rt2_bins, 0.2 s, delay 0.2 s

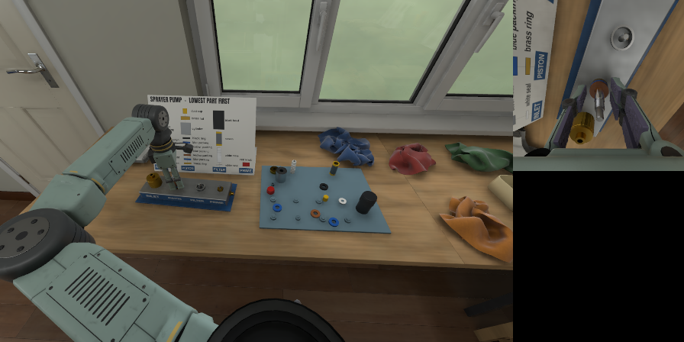R 657 407 801, 0 0 -100, -88 -47 0, 40. Base. Camera 236 18 1321, 70 16 -69, 22 -98 0

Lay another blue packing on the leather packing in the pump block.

0 128 128 144 128 128 128 170 128 128 128
